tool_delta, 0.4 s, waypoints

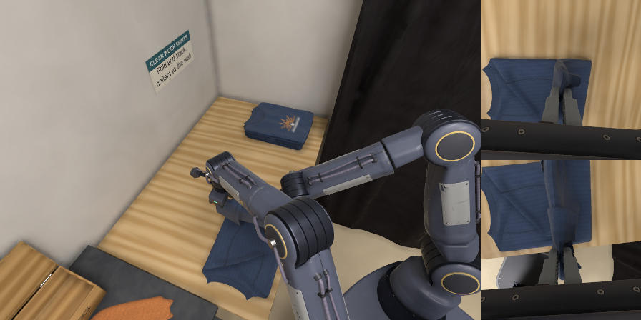R 86 738 416, -13 97 20, 39 -14 91, 8. L -90 738 491, -7 98 18, 39 -14 91, 5. Base. Camera 980, -3 74 67, 100 5 0

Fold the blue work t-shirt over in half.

R502516503500500500497 L503518503500500500495 B489512500
